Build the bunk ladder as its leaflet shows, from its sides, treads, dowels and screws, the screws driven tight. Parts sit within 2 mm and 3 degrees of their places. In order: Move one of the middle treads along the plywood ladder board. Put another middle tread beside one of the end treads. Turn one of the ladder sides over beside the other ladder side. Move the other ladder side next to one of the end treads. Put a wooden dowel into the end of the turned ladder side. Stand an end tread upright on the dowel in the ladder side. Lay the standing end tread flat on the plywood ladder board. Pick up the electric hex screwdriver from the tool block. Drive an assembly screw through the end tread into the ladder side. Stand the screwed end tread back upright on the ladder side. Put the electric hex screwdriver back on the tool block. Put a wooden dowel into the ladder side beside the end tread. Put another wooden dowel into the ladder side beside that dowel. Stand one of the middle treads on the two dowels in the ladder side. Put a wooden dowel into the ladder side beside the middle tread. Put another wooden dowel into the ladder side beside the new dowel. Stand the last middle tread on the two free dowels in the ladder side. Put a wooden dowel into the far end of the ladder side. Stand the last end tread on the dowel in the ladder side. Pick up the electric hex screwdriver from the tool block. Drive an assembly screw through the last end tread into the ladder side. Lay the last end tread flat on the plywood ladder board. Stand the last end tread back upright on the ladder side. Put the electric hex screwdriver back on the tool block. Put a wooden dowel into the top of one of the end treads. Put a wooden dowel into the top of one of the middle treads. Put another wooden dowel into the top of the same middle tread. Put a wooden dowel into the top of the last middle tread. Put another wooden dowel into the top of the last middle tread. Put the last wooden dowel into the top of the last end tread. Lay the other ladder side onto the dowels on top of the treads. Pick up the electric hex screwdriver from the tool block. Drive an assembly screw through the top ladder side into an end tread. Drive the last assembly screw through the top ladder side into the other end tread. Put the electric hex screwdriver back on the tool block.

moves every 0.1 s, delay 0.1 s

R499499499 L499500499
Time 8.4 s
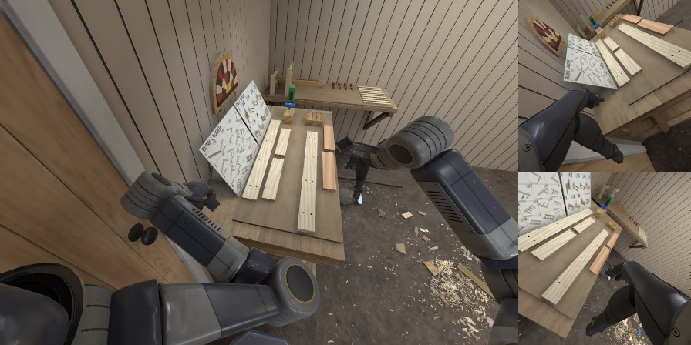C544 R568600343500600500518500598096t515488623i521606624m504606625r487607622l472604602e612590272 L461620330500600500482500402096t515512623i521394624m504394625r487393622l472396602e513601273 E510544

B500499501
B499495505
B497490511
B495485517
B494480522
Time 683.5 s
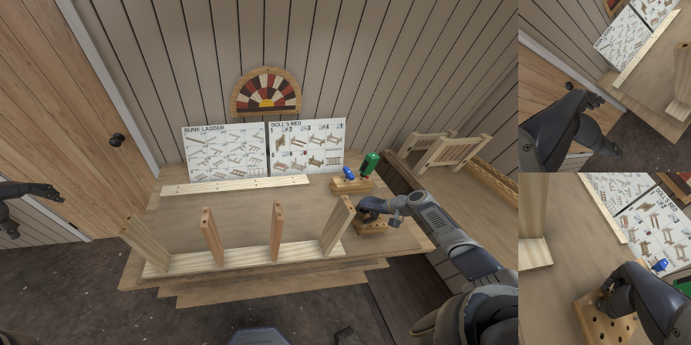C546 R609678355500600500434500575008t515530625i516563626m506543574r490540566l478539559e613603267 L358609315500600500477500403094t515508624i521398626m504399625r488398621l472400605e382599236 E496545

hold
Rt500505500i500495500
hold
Rt500505500i500494500
Rt500505500i501494500
Rt500505500i501494500
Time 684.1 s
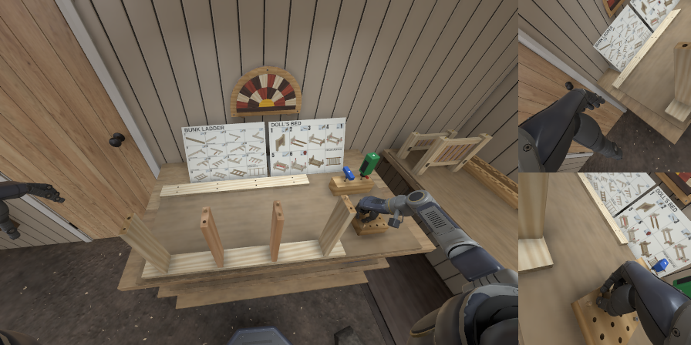C546 R609677355500600500434500575000t515536625i516558626m506543574r490540566l478539559e613603267 L358609315500600500477500403094t515508624i521398626m504399625r488398621l472400605e382599236 E496545

Rt500505500i501493500
Rt501504498i501495498
Rt501508497i501491496m500500497r500500498l501500498
Rr500500497
Ri501494497m500500497l501500497
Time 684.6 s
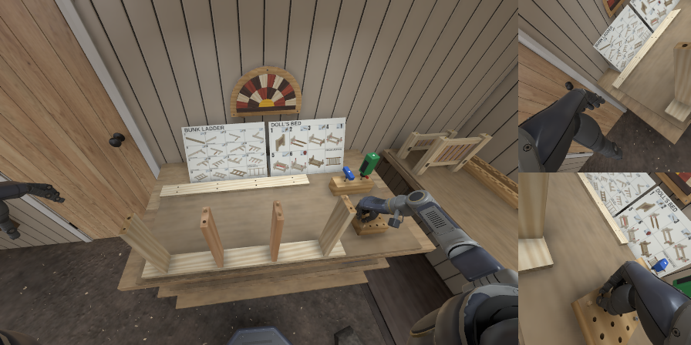C546 R609677355500600500434500575000t515537625i516555626m506544572r490540564l479539558e613603266 L358609315500600500477500403094t515508624i521398626m504399625r488398621l472400605e382599236 E496545

Rm500500497r500500497
Rm500500497r500500497l500500498
hold
Rm500500497r500500497l500500498
R500498499
R500495499
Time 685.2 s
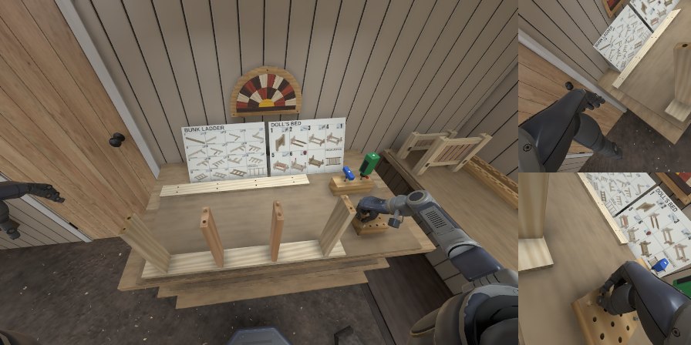C546 R609677355500600500434500575000t515537625i516555626m506544568r491540560l479539555e613603266 L358609315500600500477500403094t515508624i521398626m504399625r488398621l472400605e382599236 E496545

R501489499m500500497r499501499l500501498
R501484499e506491498
R500480499e508488497
R499477499m500501499r500501499l500501499
R496474499
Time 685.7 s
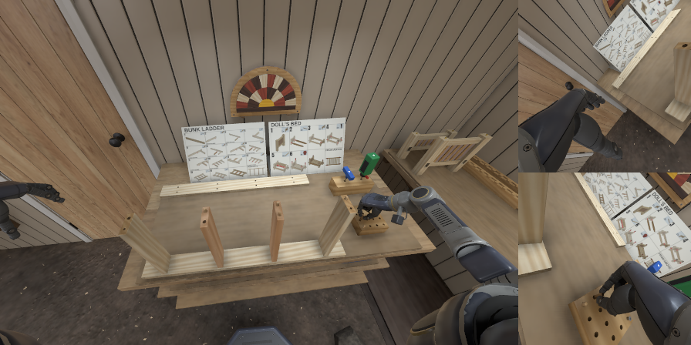C546 R609669355500600500434501575000t515537625i516555626m506544564r490541558l478541552e616599264 L358609315500600500477500403094t515508624i521398626m504399625r488398621l472400605e382599236 E496545

R491471500
R481468500499499500500r500501499
R471466501499498500500e507483501
R463466502499498500500e507480505
R460468502498498500500
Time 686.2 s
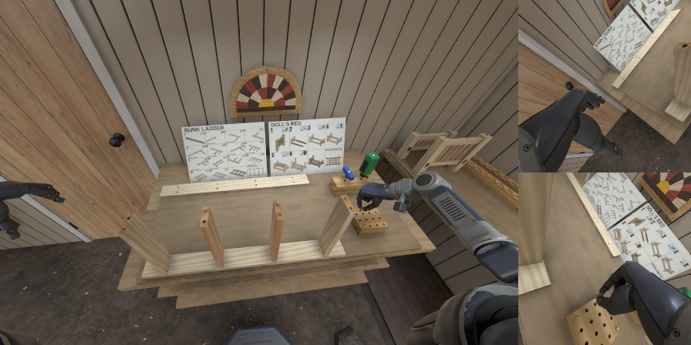C546 R599654356501600499433501574000t515537625i516555626m506545564r490542557l478541552e620591263 L358609315500600500477500403094t515508624i521398626m504399625r488398621l472400605e382599236 E496545

R458469503497498500500
R457469503498497499500
R457470502498497498500e500478519
R456471501498498498500e498476522
R455472500498498498500e495477524
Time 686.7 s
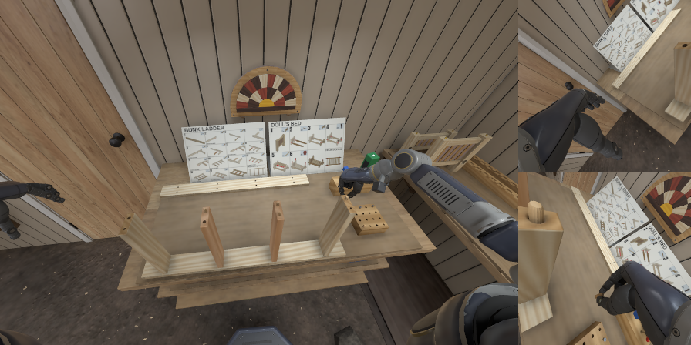C546 R576637358503600495429506571000t515537625i516555626m506545564r490542557l478541552e621580272 L358609315500600500477500403094t515508624i521398626m504399625r488398621l472400605e382599236 E496545

R455473498499497497500e493478524
R454474497499498497500e490479526
R454475495500498497500e488479526
R454475493501498497500e486477526
R455476492501499497500
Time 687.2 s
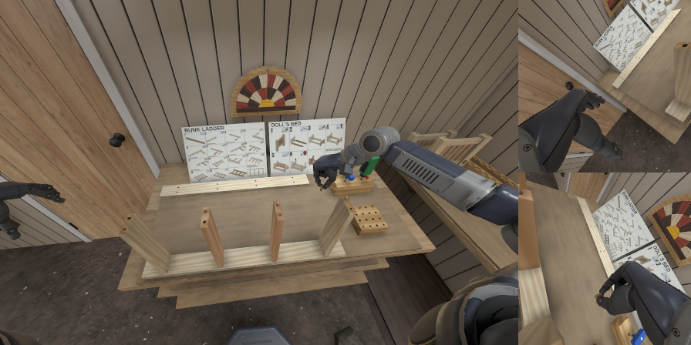C546 R551623356510599493427512567000t515537625i516555626m506545564r490542557l478541552e616568286 L358609315500600500477500403094t515508624i521398626m504399625r488398621l472400605e382600236 E496545

R455477490501499497500
R455478488502499497500
R455479485502500498500e477478524
R455480483503500499500e476478522
R455482480503500499500e475480521
